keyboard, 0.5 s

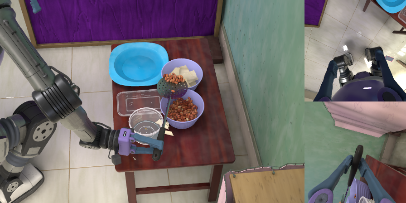R 1 1150 768, 98 6 -17, -5 100 2, 13. L -444 957 1235, 0 100 0, 76 0 -65, 100. Camera 1271, -1 77 64, 100 2 0

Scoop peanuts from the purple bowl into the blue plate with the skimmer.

R> a22 r8 w68 k1 q8 x13
